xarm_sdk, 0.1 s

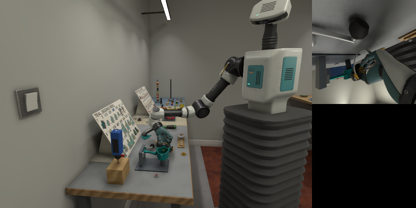R 473 -204 869, 39 92 6, -58 29 -76, 18, tips 16 30 124, 24 63 125, 7 64 125, -10 42 56, -22 42 51. Base. Camera 852 628 1300, -37 -91 -21, -92 38 -2
arm.set_servo_cartesian([472.7, -203.7, 868.5, -85.8, 40.3, -20.2])
arm.set_gripper_position(161)
arm.move_thumb(15.6, 30.1, 124.3)
arm.move_index(24.2, 62.5, 124.8)
arm.move_middle(6.6, 64.1, 124.8)
arm.move_ring(-9.6, 41.8, 56.4)
arm.move_little(-21.9, 42.2, 51.2)
base.move(0.0, 0.0, 0.0)

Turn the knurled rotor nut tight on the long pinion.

arm.set_servo_cartesian([471.9, -202.8, 868.5, -85.9, 39.8, -20.1])
arm.set_gripper_position(30)
arm.move_thumb(15.6, 37.7, 122.3)
arm.move_index(23.7, 60.0, 123.9)
arm.move_middle(6.1, 60.1, 123.3)
arm.move_ring(-10.1, 42.1, 56.0)
arm.move_little(-21.4, 41.6, 51.4)
base.move(-0.1, -0.1, 0.0)
